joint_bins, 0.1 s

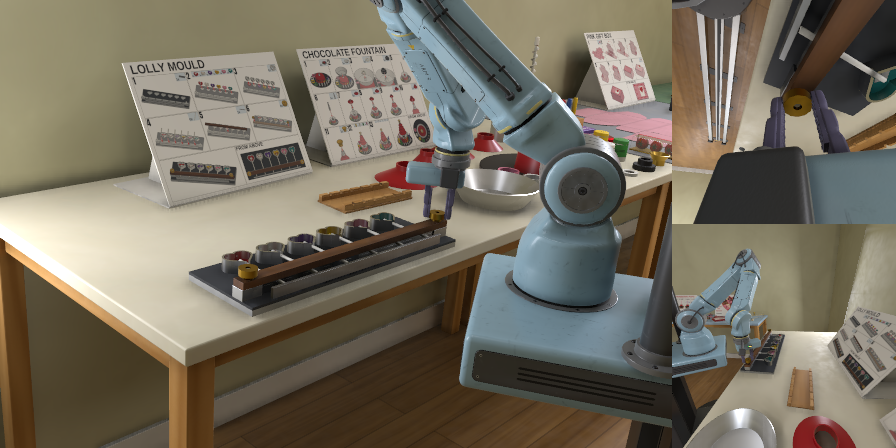R joints -1 47 -64 142 62 49 126, 270 -238 844, 0 0 -100, 99 11 0, 27. Torso joints 491. Base. Camera 145 1149 1303, 22 -91 -34, -96 -26 7

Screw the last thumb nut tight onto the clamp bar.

128 128 127 128 128 129 131 75 128 128 128 128
